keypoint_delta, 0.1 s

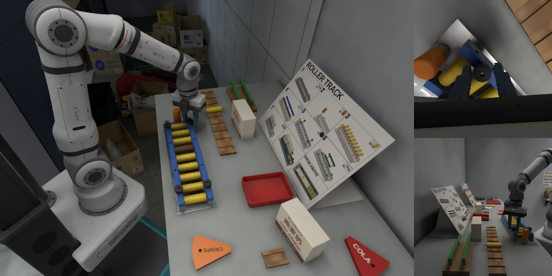R -69 619 741, 0 100 1, 91 0 -41, 33. Base. Camera 683, -1 69 72, 100 1 0

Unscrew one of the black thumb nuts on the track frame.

R500500500518500492483500508 B500500500
